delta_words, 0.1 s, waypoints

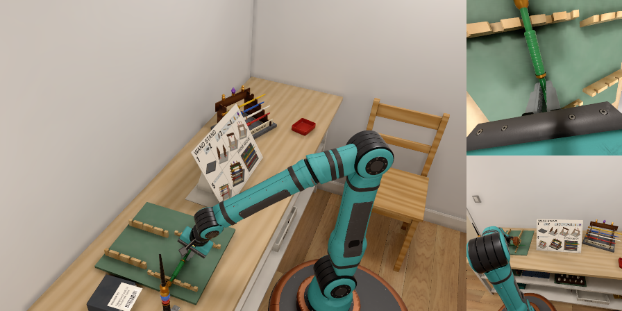R -143 1208 1002, -37 91 15, -85 -40 34, 9. Camera 2004, 1 60 80, 100 -2 0

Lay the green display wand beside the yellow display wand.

R up 14 tipaway 0 close 9
